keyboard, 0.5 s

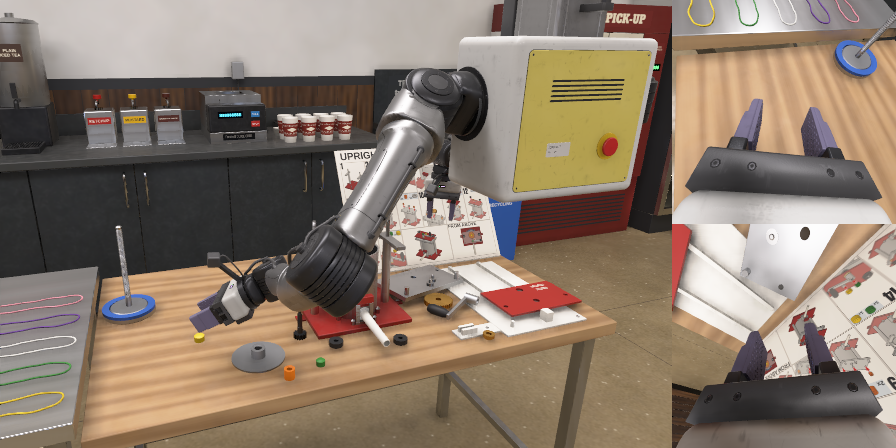R 300 443 1380, -1 100 0, -95 -1 30, 48. L -268 524 936, -87 49 1, 1 1 100, 50. Base. Camera 631, 0 33 95, 100 -1 0

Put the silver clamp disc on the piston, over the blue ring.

L> d104 f36 w7 j1
